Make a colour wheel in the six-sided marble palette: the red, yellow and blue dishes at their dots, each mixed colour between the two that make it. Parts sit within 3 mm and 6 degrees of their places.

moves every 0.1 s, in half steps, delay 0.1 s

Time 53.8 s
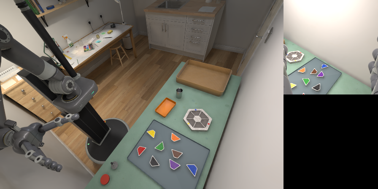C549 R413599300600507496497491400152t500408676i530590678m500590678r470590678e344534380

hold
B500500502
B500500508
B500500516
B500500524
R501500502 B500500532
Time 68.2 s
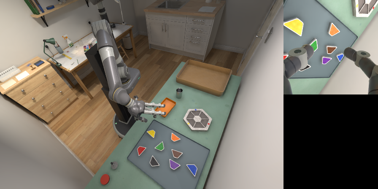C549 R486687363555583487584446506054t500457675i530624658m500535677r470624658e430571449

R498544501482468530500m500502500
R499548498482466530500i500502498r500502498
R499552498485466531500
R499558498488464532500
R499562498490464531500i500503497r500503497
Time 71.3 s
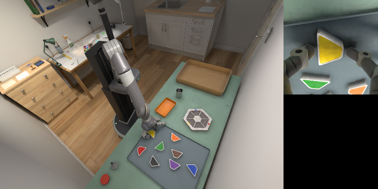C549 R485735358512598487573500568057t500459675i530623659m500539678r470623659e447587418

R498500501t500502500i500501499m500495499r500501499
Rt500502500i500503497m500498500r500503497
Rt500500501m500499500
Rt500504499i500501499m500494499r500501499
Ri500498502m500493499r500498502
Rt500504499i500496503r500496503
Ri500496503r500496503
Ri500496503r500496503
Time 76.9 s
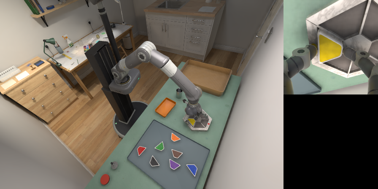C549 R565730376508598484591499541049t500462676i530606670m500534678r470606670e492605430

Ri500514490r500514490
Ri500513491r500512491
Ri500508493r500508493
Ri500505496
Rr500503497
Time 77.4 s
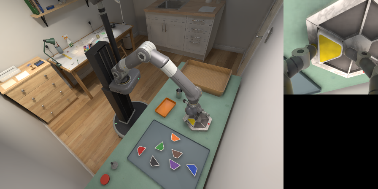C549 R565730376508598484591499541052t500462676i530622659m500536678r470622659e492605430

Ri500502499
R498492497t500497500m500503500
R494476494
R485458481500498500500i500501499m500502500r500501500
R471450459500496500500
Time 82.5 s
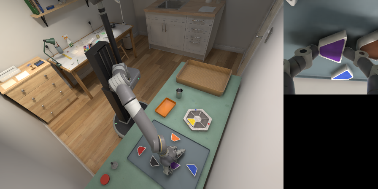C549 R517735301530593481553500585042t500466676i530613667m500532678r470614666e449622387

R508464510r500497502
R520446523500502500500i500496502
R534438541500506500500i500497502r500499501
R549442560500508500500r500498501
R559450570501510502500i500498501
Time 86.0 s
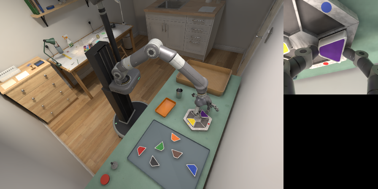C549 R588730387515594468591500541042t500466676i530605671m500532678r470606670e504610446

hold
hold
Rt500503499m500495499
Rt500501500m500498500
Rt500499500m500501500
Rt500498500m500502500
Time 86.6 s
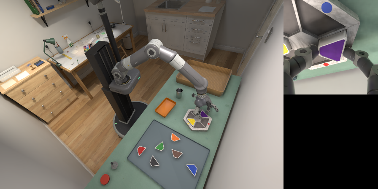C549 R588730387515594468591499541043t500466676i530605671m500532678r470606670e504611446

Rt500496500m500503500
Rt500496500m500503500
R500500500t500496500
hold
hold
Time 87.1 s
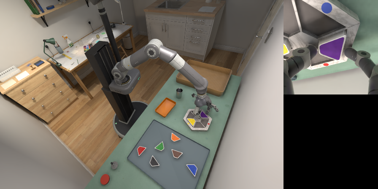C549 R588730387515594468591499541052t500461676i530605671m500536678r470606670e504611446

hold
R497484495t500497500i500504498m500502500r500503498
R493466488i500511493r500511493
R484452468500498500500t500498500i500514490m500502500r500513491
R474450446501496502500i500513490r500512491
R464456426504496500500i500510492m500501500r500509493
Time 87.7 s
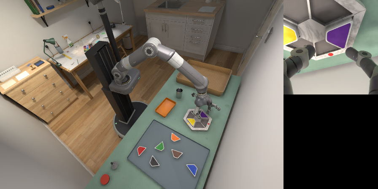C549 R586722382515594468591500543056t500459676i530616664m500538678r470616664e501607444

R458464416506494499500r500506495
R455472411505492497500i500504497r500504497
R456478408504490495500
R454484409503488494500r500501499
R453488407502488495500
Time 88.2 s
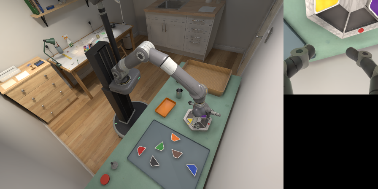C549 R574714358520594473587496549056t500459676i530625657m500539678r470625657e490604429

R453492407499488498500
R456496408498488501500
R456500408497488502500
R454502409495488503500
R454504409495490503500
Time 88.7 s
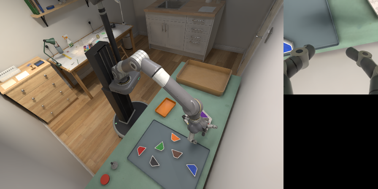C549 R561712332523594474580497560056t500459676i530625657m500539678r470624657e481607414

R456508408497490502500
R456514408497490502500
R455520411498492501500
R460526419497494499500
R466532430497496499500
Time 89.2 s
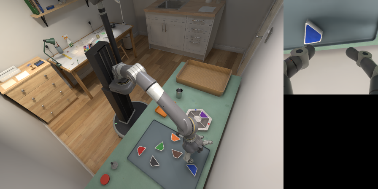C549 R549716307523594474574500567056t500459676i530625657m500539678r470624657e475619400

R477534451499496498500
R487532473
R494520490
hold
hold
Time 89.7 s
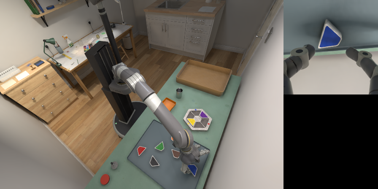C549 R544724298524594475573500569056t500459676i530625657m500539678r470624657e472630392

hold
R504510495
R510522490
R513528486
R511526487
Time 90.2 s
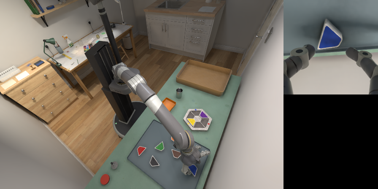C549 R546727296524594474573500569056t500459676i530625657m500539678r470624657e473633391

R507524492
R503522496
R500520500
R500516500t500504500m500496500
R500512500t500507500m500494500
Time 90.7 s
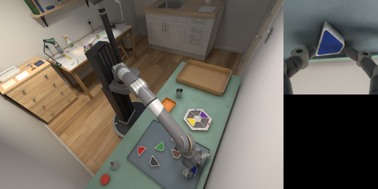C549 R547733295524594474573500569056t500459676i530625657m500539678r470624657e475641390

R500510500t500504499i500499501m500495499r500498502
Rt500503500i500500499m500497500r500501500
Rt500501500m500495500
Ri500501499
Rm500499500
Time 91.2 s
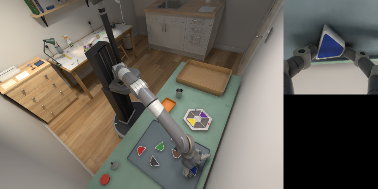C549 R547735295524593474573500568046t500463676i530621660m500533678r470625657e476642390

Rt500504499i500502498m500496499r500498501
Rt500505499i500498502m500495498r500495504
R498498501t500505499i500495504m500494498r500494505
R498482505t500505499i500495504r500496503
R498464513i500496503r500498501
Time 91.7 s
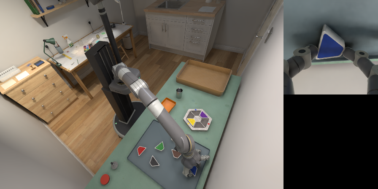C549 R547734295524594474573500569044t500464676i530618663m500532678r470615665e475641390

R501448534499510498500i500495503m500495499
R500442557500522500500i500496503r500502499
R505442579501532502500i500495503
R509452591501540502500i500494504
R514462595501548502500i500496503e549426592
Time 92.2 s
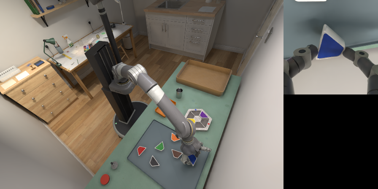C549 R548720309520593470584499554044t500464676i530611668m500532678r470613667e476621399

R517468596501554502500i500496502
R524476592501556502500
R524482585499556503500i500499500r500499500
R527488577499558503500i500499501
R529488573501558502500r500498501
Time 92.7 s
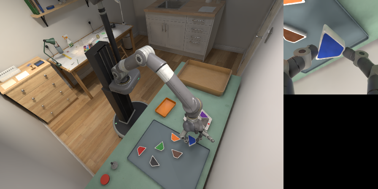C549 R552713334503593464600499505044t500465676i530606670m500532678r470613667e489607423

R528492571501558502500r500495503
R529494569501558502500r500494504
R531498568501556502500
R532498567501556502500
R533500568501558502500
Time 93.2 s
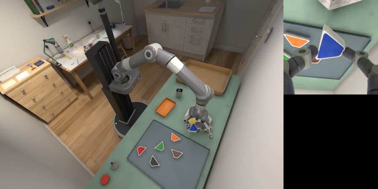C549 R559711353484593468587499451044t500465676i530605671m500532678r470607670e502612437

R534502570501558502500
R537506575501556502500
R540508581501556502500
R541514587502554499500
R542520589502550499500
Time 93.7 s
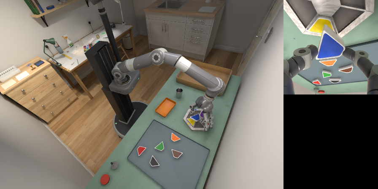C549 R569713374469593482548499413044t500465676i530605671m500532678r470606671e512624443

R538528582501542502500
R533534571503534501500
R521538550502526499500
R508532527502516499500
R503520510502508499500
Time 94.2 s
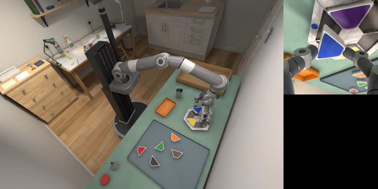C549 R577721393465593493516499401044t500465676i530605671m500532678r470606671e518636447

hold
hold
hold
hold
R497512499501500497500
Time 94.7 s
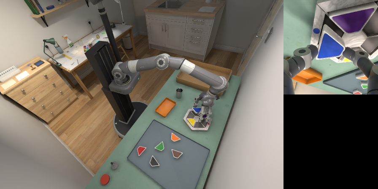C549 R578723394465594495514500401044t500465676i530605671m500532678r470606671e518638447

R497526499502502495500
R500526500
R500518500
R500514500
R500512500
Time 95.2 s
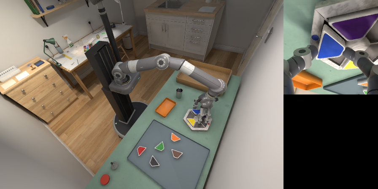C549 R578728394467594496513500401044t500465676i530605671m500532678r470606671e518638447

R500510500
R500506500
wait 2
Rt500503499m500496499r500499500
Rt500501500m500499500
Rt500499500m500501500r500501500
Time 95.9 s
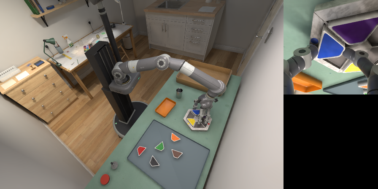C549 R578730394468595496513500401044t500465676i530605671m500532678r470606671e519639447

Rt500498500m500502500r500501500
Rt500496500m500503500
Rt500496500m500504500
Ri500505497m500504500r500505497
Ri500512492r500511492
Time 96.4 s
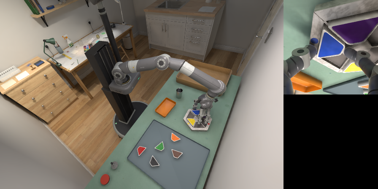C549 R578730394468595496513500401051t500461676i530605671m500536678r470607671e519639447

Ri500514490r500512491
Rt500499500i500511491m500501500r500511491
Ri500509493r500509493
Ri500506495r500506495
Ri500504496
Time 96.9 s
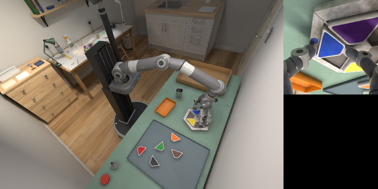C549 R578730394468595496513500401055t500460676i530622660m500538678r470623659e519639447

R499498498t500499500m500501500
R495484496i500501499r500503497
R488466491502498499500
R472454474506486494500
R457452460510470490500
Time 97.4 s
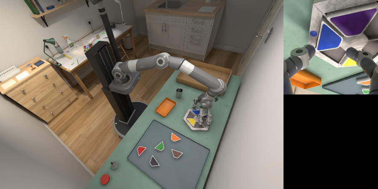C549 R576725392469595496516501401056t500459676i530625657m500539678r470622660e518636447

R448460456513460486500
R447470454511454483500
R452480458506452478500
R456486462502450478500
R460490465501448481500
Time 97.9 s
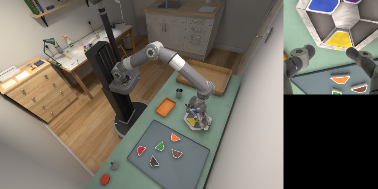C549 R563717380487599495555503417056t500459676i530625657m500539678r470622659e505612443

R463492466497448483500
R461492467495446487500
R462492468495444491500
R463496466495440496500
R462500464497438499500
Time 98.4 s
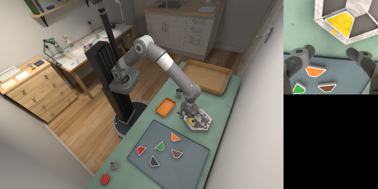C549 R552715371503599490590492457056t500459676i530625657m500539678r470622659e489598438

R462498464500438504500
R461500462500438509500
R463502461503438510500
R460504461506440510500
R454506455506440510500
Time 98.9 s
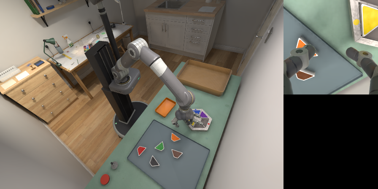C549 R542715360503600493599498517056t500459676i530625657m500539678r470622659e480596427

R451510452508440510500
R448518451508442507500
R448526451508448502500
R461530462504460500500
R477530479501474497500e493514479
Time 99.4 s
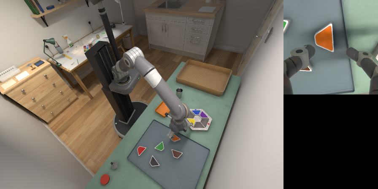C549 R528720347499600500576501565056t500459676i530625657m500539678r470622659e474602414

R491518491499488498500
hold
hold
hold
R501522502
R500542500
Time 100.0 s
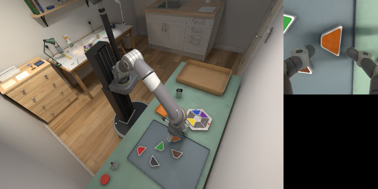C549 R526723345500600500570500572056t500459676i530625657m500539678r470622659e473603411

R500542500
R500528500
R500518500
R500516500t500504500m500496500r500503497
R500512500t500507500m500493500
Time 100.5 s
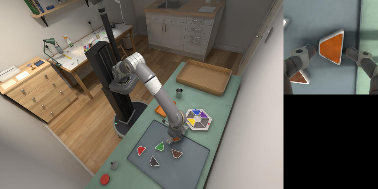C549 R526732345500600500570500572056t500459676i530625657m500539678r470622659e475608409

R500508500t500503499i500497502m500495499r500501499
R500504500t500502500i500499500m500498500r500503497
Rt500505500i500501499m500496500
Rt500504501
Rt500504500m500496500
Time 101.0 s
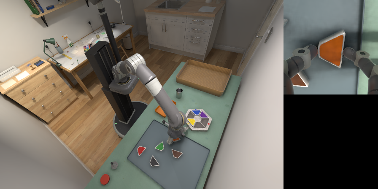C549 R526734345500600500570500572046t500464675i530623658m500533678r470621660e475609408

Rt500501500i500499501m500498500
Rt500503499i500494505m500494499r500501499
R500498500i500493506r500497502
R504484503t500505499i500493506m500493499r500496503
R509464504500504500500i500492506r500497503
R522450511500518500500i500492506
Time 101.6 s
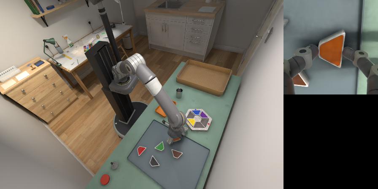C549 R526733345500600500570500572043t500466676i530619662m500531678r470615665e475608408

R537446516500536500500i500492506r500501499
R548454521500550500500i500492505
R551466522500560500500i500494504r500498502
R548476521500564500500r500496502
R543482520501562502500
